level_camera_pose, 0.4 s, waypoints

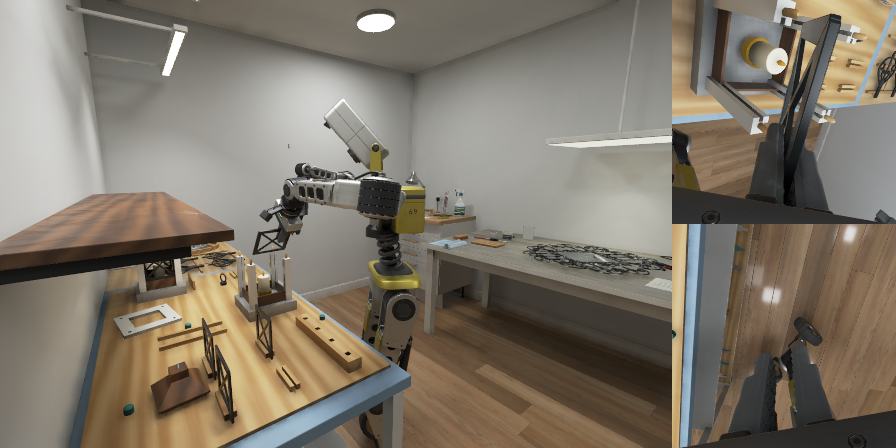R -158 195 1481, 0 100 0, 51 0 86, 14. L -181 206 959, -35 77 53, -44 -63 64, 4. Base. Camera 486, 0 17 99, 100 1 0
R461549620500600500551500586014 L455552490465577553456437564004 B500500500

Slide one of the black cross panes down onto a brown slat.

L454560491466579551456439566000
